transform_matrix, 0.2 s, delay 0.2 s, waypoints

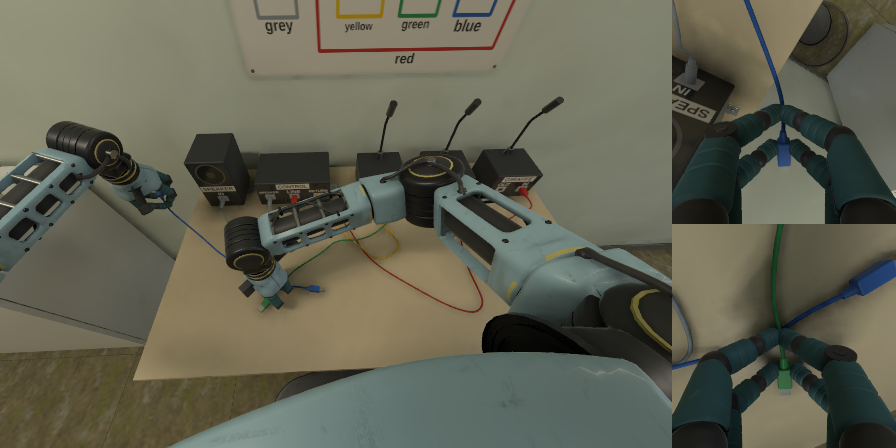R 355 57 16, -1 0 -100, -83 -56 1, 0, tips 19 -10 129, 19 1 130, -19 12 130, -19 -12 130. L 634 277 112, 32 3 -95, -26 96 -6, 0, tips 18 2 130, 19 -7 131, -19 -11 130, -19 11 131. Base. Head -17 55. Camera 123 -20 581, 54 -17 -82, -29 -96 0
right matrix: 0.563 -0.827 -0.007 0.355 -0.827 -0.563 -0.004 0.057 -0.001 0.009 -1.000 0.016; gripper: 0.000; thumb: 0.019 -0.010 0.129; index: 0.019 0.001 0.130; middle: -0.019 0.012 0.130; ring: -0.019 -0.012 0.130
left matrix: -0.910 -0.260 0.323 0.634 -0.265 0.964 0.028 0.277 -0.319 -0.060 -0.946 0.112; gripper: 0.000; thumb: 0.018 0.002 0.130; index: 0.019 -0.007 0.131; middle: -0.019 -0.011 0.130; ring: -0.019 0.011 0.131
base: 0.000 0.000 0.000
head: -0.298 0.961

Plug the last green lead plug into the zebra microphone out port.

right matrix: 0.563 -0.827 -0.008 0.355 -0.827 -0.563 -0.004 0.057 -0.001 0.009 -1.000 0.028; thumb: 0.019 0.017 0.113; index: 0.019 -0.035 0.096; middle: -0.019 -0.028 0.100; ring: -0.019 0.028 0.100
left matrix: -0.910 -0.260 0.324 0.634 -0.265 0.964 0.028 0.278 -0.319 -0.060 -0.946 0.112; thumb: 0.018 -0.026 0.110; index: 0.019 0.035 0.095; middle: -0.019 0.029 0.099; ring: -0.019 -0.030 0.099
head: -0.310 0.962
